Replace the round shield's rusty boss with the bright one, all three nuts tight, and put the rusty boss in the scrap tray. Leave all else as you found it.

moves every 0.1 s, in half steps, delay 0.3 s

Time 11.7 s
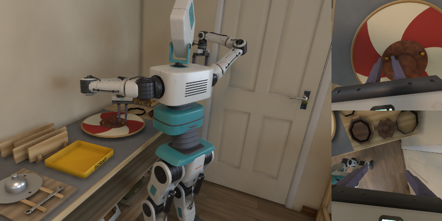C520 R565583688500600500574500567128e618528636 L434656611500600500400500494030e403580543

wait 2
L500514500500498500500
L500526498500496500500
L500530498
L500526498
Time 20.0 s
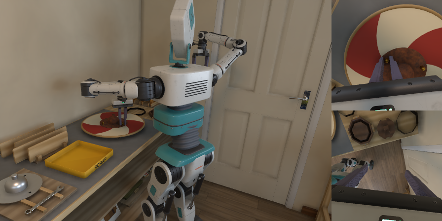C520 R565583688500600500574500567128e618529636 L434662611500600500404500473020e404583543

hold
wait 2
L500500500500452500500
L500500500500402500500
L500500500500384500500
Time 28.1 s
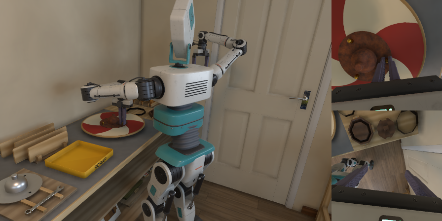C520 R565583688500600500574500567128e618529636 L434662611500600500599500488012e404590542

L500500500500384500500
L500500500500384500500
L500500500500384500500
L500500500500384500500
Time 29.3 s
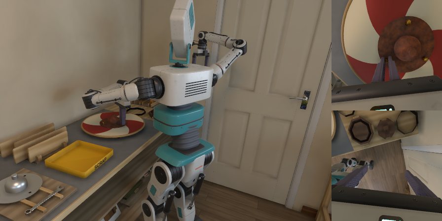C520 R565583688500600500574500567128e618529636 L434662611500600500430500572022e407599541

hold
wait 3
L500500500500548500500
L500500500500596500500
L500500500500614500500e492476502
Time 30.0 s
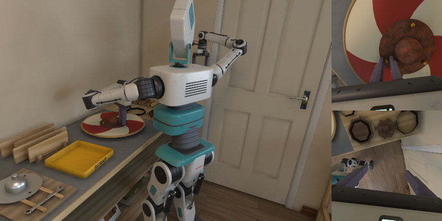C520 R565583688500600500574500567128e618529636 L434662611500600500429500570020e407599541

L500500500500616500500
L500498500500616500500
L500500500500616500500
L500500500500616500500
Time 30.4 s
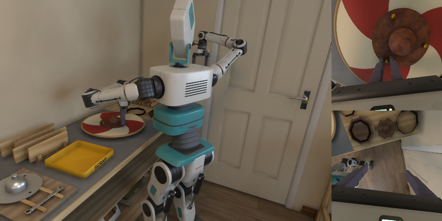C520 R565583688500600500574500567128e618529636 L434662611500600500488500599020e406595542

L500500500500616500500
L500500500500616500500
L500500500500616500500
L500500500500616500500
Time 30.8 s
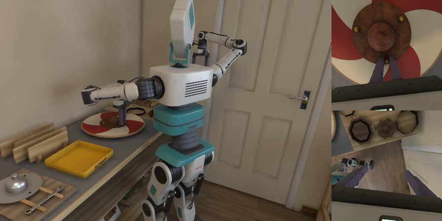C520 R565583688500600500574500567128e618529636 L434662611500600500569500573020e405592542

L500500500500616500500
L500500500500616500500
L500500500500616500500
L500500500500616500500
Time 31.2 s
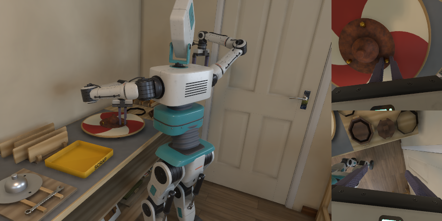C520 R565583688500600500574500567128e618529636 L434661611500600500600500505020e405590542

L500500500500616500500
L500500500500616500500e499484504
L500500500500616500500
L500498500500616500500
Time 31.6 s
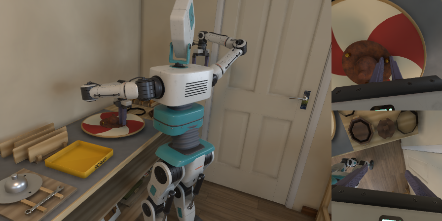C520 R565583688500600500574500567128e618529636 L434662611500600500568500427020e404588542

L500500500500616500500
L500500500500616500500
L500500500500616500500
L500500500498616500500
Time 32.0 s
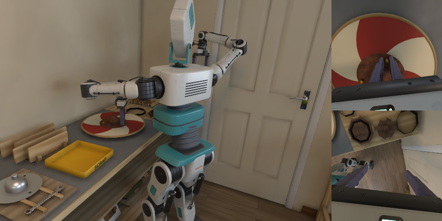C520 R565583688500600500574500567128e618529636 L434661611500600500476500403020e404585543

L500500500499608502480
L500500500500566500500
L500500500500524500500
hold
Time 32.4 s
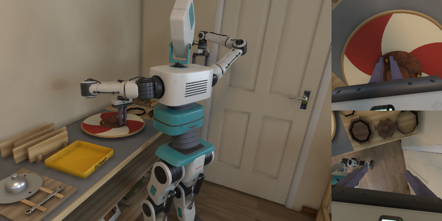C520 R565583688500600500574500567128e618529636 L434662611500600500416500446020e404584543

hold
hold
hold
hold
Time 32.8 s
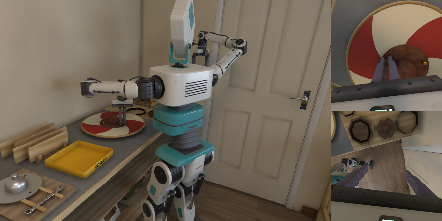C520 R565583688500600500574500567128e618529636 L434662611500600500403500474012e404583543

L500500500500452500500
L500500500500402500500
L500500500500384500500e500502498
L500500500500384500500
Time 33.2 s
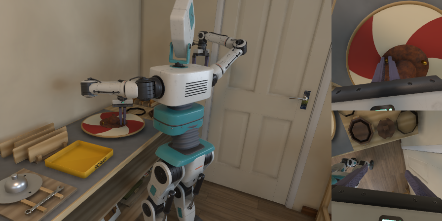C520 R565583688500600500574500567128e618529636 L434662611500600500405500469012e404583543

L500500500500384500500
L500500500502384500500
L500500500502384500500
L500500500500384500500
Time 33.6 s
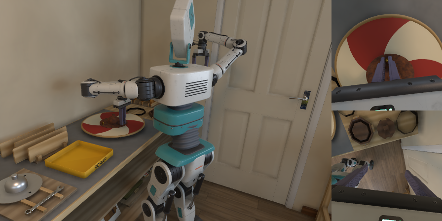C520 R565583688500600500574500567128e618529636 L434661611500600500461500408012e404584543

L500500500500386500500
L500500500500386500500
L500500500500384500500
L500500500500384500500
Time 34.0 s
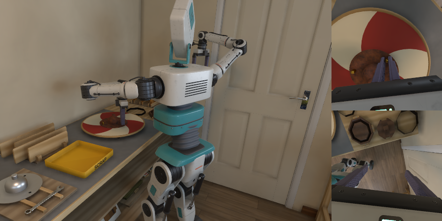C520 R565583688500600500574500567128e618529636 L434661611500600500555500416012e404587542

L500500500500384500500e500504498
L500500500500384500500
L500500500500384500500
L500500500500384500500
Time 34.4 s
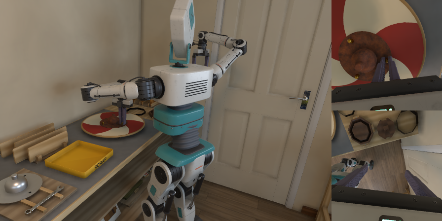C520 R565583688500600500574500567128e618529636 L434661611500600500597500477012e404589542

L500500500500384500500
L500500500500384500500
L500500500500384500500
L500500500500384500500
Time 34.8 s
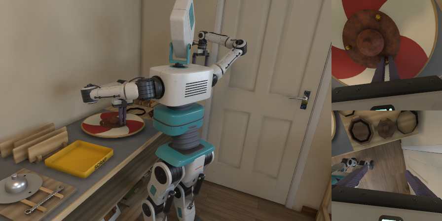C520 R565583688500600500574500567128e618529636 L434661611500600500580500560012e405591542

L500500500500384500500
L500500500500384500500
L500500500500384500500
L500500500500392500510
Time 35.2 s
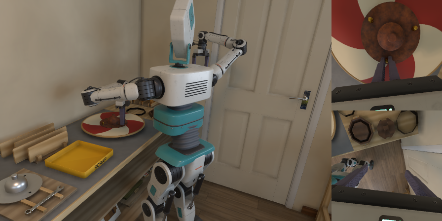C520 R565583688500600500574500567128e618529636 L434661611500600500505500600012e405594541

L500500500500432500508
L500500500500476500500
hold
hold
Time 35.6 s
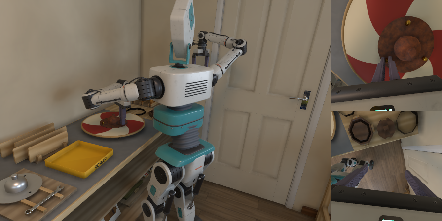C520 R565583688500600500574500567128e618529636 L434661611500600500430500571021e407598541

hold
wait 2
L500500500500548500500e496486501
L500500500500596500500
L500500500500614500500
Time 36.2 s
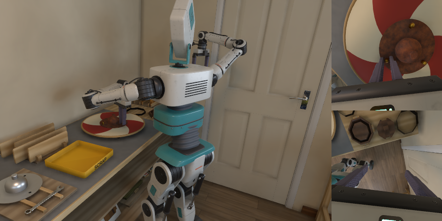C520 R565583688500600500574500567128e618529636 L434661611500600500429500570020e407598541

L500500500500616500500
L500500500500616500500
L500500500500616500500
L500500500500616500500
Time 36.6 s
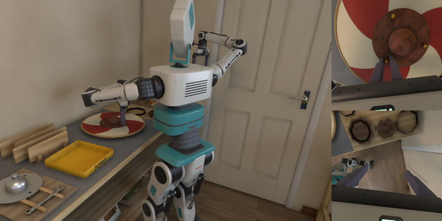C520 R565583688500600500574500567128e618529636 L434661611500600500478500598020e406595541

L500500500500616500500
L500500500500616500500
L500500500500616500500
L500500500500616500500
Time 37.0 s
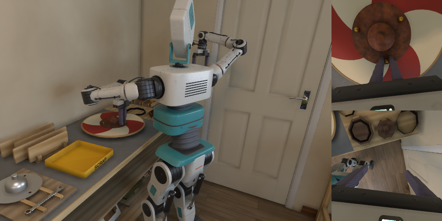C520 R565583688500600500574500567128e618529636 L434661611500600500569500573020e405592542

L500498500500616500500
L500500500500616500500e496482501
L500500500500616500500
L500500500500616500500
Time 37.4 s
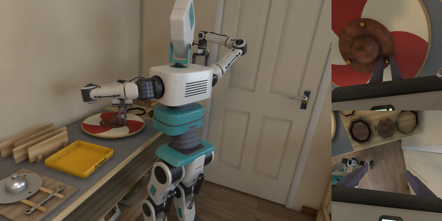C520 R565583688500600500574500567128e618529636 L434661611500600500600500494020e404589542

L502500500500616500500
L500500500500616500500
L500500500500616500500
L500500500500616500500
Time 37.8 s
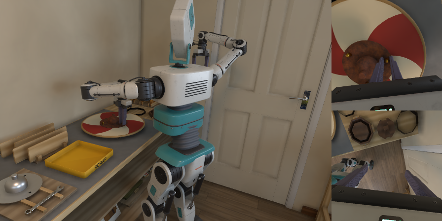C520 R565583688500600500574500567128e618529636 L434661611500600500559500419020e404586543

L500500500500616500500
L500500500500614500500
L500500500498614500500
L500500500498616500500
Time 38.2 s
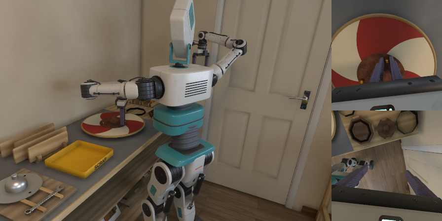C520 R565583688500600500574500567128e618529636 L434661611500600500476500403020e404585543

L500500500500608500480
L500500500500568500500
Le501492504
L500500500500504500500
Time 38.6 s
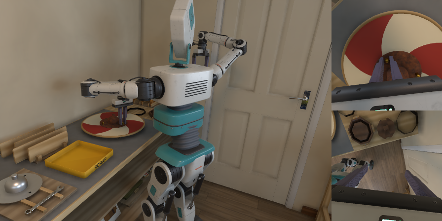C520 R565583688500600500574500567128e618529636 L434661611500600500416500446020e404584543

hold
hold
hold
L500500500500452500500
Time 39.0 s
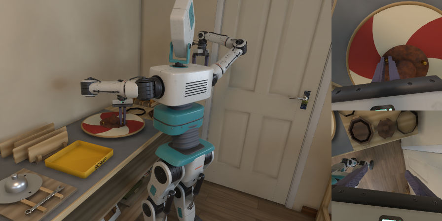C520 R565583688500600500574500567128e618528636 L434661611500600500404500474012e404582543

L500500500500402500500
L500500500500386500500
L500500500500386500500
L500500500500384500500
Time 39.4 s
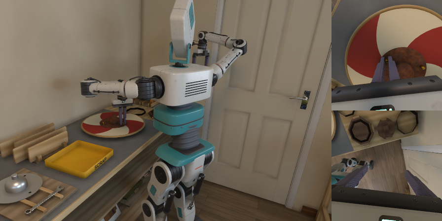C520 R565583688500600500574500567128e618529636 L434661611500600500413500451012e404583543

L500500500500384500500
L500500500500384500500
L500500500500384500500e500504498
L500500500500384500500
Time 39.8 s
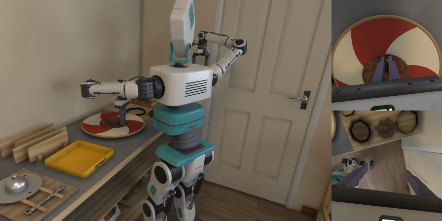C520 R565583688500600500574500567128e618528636 L434661611500600500492500400012e404586543

L500500500500384500500
L500500500500384500500
L500500500500386500500
L500500500500386500500
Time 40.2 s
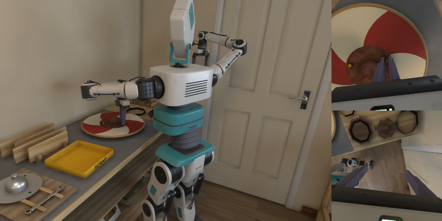C520 R565583688500600500574500567128e618529636 L434661611500600500563500423012e404586543

L500498500500384500500
L500498500500384500500
L500498500500384500500
L500498500500384500500e502508500
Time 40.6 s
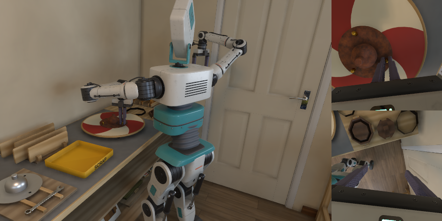C520 R565583688500600500574500567128e618529636 L434661611500600500600500509012e405590542

L500498500500384500500
L500498500500384500500
L500498500500392500500
L502496500500434500500
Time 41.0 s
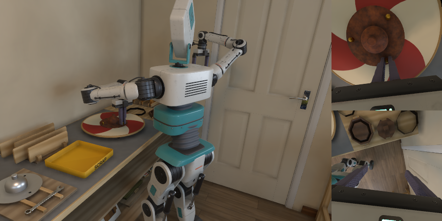C520 R565583688500600500574500567128e618529636 L434661611500600500557500582012e405592542

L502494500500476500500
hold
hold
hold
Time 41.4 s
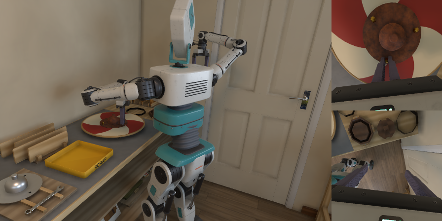C520 R565583688500600500574500567128e618529636 L434660611500600500509500600012e405594542

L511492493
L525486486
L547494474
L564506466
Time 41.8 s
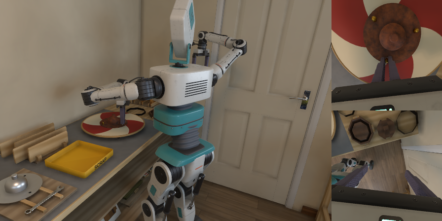C520 R565583688500600500574500567128e618529636 L435659611500600500509500600012e405594542

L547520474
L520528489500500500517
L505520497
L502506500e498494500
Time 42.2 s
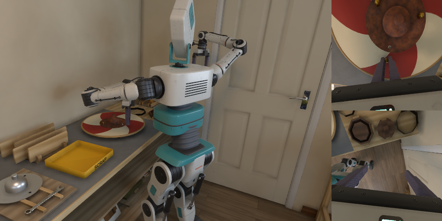C520 R565583688500600500574500567128e618529636 L445659605500600500509500600013e406595541

Le499492502
hold
hold
L500488500500520500500
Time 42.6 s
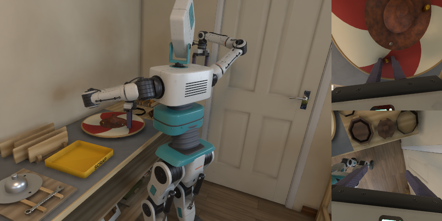C520 R565583688500600500574500567128e618529636 L446663605500600501509500600030e406596541

L499476502500544500500
L496468511500572500500
L495468524498592500500
L492480543498602500500
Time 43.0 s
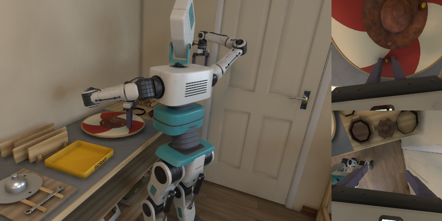C520 R565583688500600500574500567128e618529636 L446660605500600501524500597030e406594541

L489492556500604500500
L488498561500606500500
L488498561500606500500
L486498561502606500500
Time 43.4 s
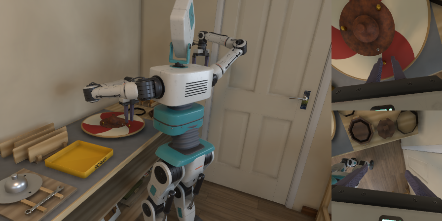C520 R565583688500600500574500567128e618529636 L444656613500600500583500556030e407589548

L483498558502606500500
L475498551502606500500
L469500544500606502500
L464500537502606501500
